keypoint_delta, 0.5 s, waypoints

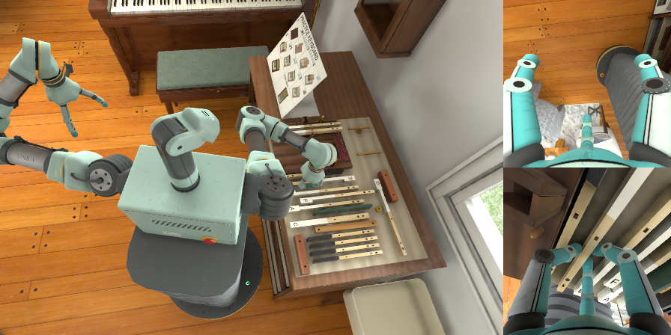R 285 1057 497, 0 100 0, 14 0 -99, 16, tips 0 -18 147, 13 9 146, -13 8 146. L -541 783 611, 0 100 0, 84 0 54, 142, tips 0 82 147, 71 -41 147, -71 -41 147. Base. Camera 1082, 4 88 47, 100 -5 0

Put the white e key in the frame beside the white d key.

R500489500501500495499500505t500525483i473483478m528483477 L500500500500500500500500500 B500500500
